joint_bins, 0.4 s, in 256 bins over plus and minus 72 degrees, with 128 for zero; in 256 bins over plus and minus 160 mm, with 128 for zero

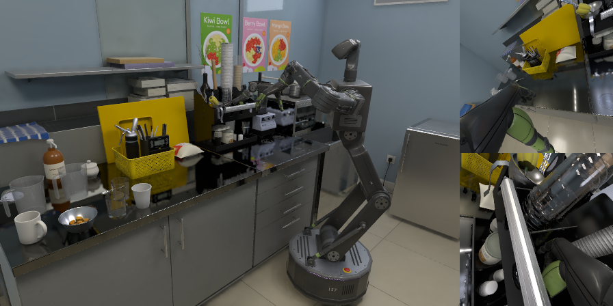R joints 76 43 -65 49 70 -55 -7, 691 -418 214, 7 -10 -99, 99 15 5, 60, tips 15 -5 124, 15 97 126, 6 44 67, -10 41 59, -22 40 54. L joints 108 62 -78 125 80 -91 62, 427 226 391, 0 0 -100, -100 0 0, 96, tips 15 12 123, 21 -106 124, 4 -106 125, -13 -107 122, -28 -104 102. Torso joints 479. Base. Camera 371 1801 707, 15 -93 -33, -99 -17 2

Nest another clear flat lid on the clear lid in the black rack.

128 127 128 127 128 128 127 120 128 127 128 129 129 128 128 128 128 128 128 128 128 128 128 128 128 128 128 128 128 128 255 128 128 128 128 128 128 128 128 128 128 128 128 128 128 128 128 128 128 128
